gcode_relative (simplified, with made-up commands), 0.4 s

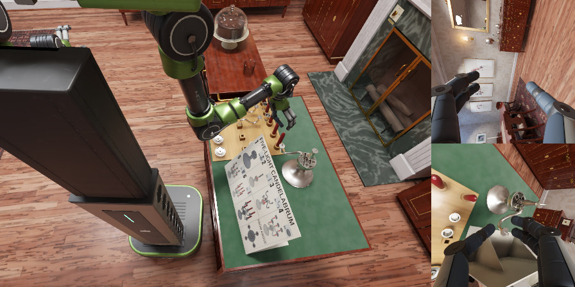R 227 -619 1040, -41 -43 -81, -58 -56 59, 27, tips 0 -22 145, 12 22 147, -12 21 146. L 502 326 1232, 95 24 -18, -17 -4 -98, 80, tips 0 49 146, 12 -48 147, -12 -48 147. Base. Camera -368 -304 1817, 53 -1 -85, 2 -100 2

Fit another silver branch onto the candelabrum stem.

T1 G91 G1 X32.0 Y38.9 Z-1.7 A-2.5 B2.3 C27.4 S26.7
T2 G91 G1 X0.0 Y0.4 Z-0.1 A0.0 B0.0 C0.0 S79.9
